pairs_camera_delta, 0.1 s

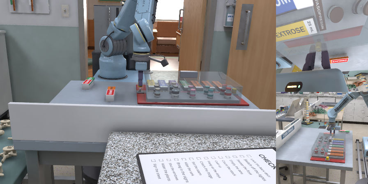R 10 -38 1047, -3 95 30, 3 30 -95, 17. Base. Camera 1189, 3 -95 -30

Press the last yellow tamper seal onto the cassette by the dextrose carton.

position x=+0 y=+4 z=+1 grip=-10 | base forward=+0 left=+0 turn_left=+0.0
